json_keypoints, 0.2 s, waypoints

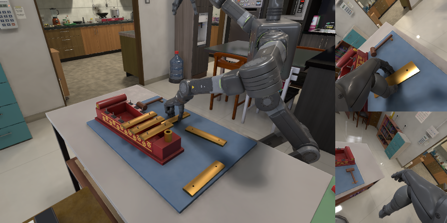R 436 -29 477, 0 0 -100, 100 0 0, 96, tips 15 -12 123, 21 106 124, 4 106 125, -13 107 122, -28 104 102. L 403 303 26, 0 0 -100, -82 57 0, 33, tips 15 -23 124, 24 -71 126, 6 -71 125, -10 -40 61, -21 -39 55. Base. Camera 209 1125 532, 24 -84 -49, -96 -27 -1
{"right": {"points": [436.2, -28.9, 596.7, 377.8, -28.7, 476.9, 493.8, -28.7, 476.5], "thumb": [14.9, -12.0, 123.1], "index": [21.1, 105.6, 124.2], "middle": [3.9, 106.3, 125.3], "ring": [-12.5, 106.7, 121.6], "little": [-28.1, 104.4, 102.2]}, "left": {"points": [403.5, 303.0, 146.5, 381.4, 318.2, 26.6, 424.8, 288.3, 26.4], "thumb": [15.3, -23.2, 124.4], "index": [24.0, -70.9, 125.6], "middle": [6.4, -71.0, 125.2], "ring": [-9.6, -40.0, 60.8], "little": [-21.2, -39.5, 55.2]}, "base": [0.0, 0.0, 0.000]}

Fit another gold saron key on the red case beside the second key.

{"right": {"points": [437.0, -28.1, 596.5, 378.7, -28.3, 476.6, 494.7, -28.4, 476.3]}, "left": {"points": [407.7, 306.3, 231.2, 391.8, 317.5, 111.2, 423.9, 295.4, 111.2], "thumb": [18.7, -57.6, 111.5], "index": [21.7, -52.3, 120.1], "middle": [5.4, -53.4, 118.9], "ring": [-9.6, -41.0, 57.5], "little": [-21.1, -40.7, 52.1]}, "base": [0.0, -0.3, 0.000]}
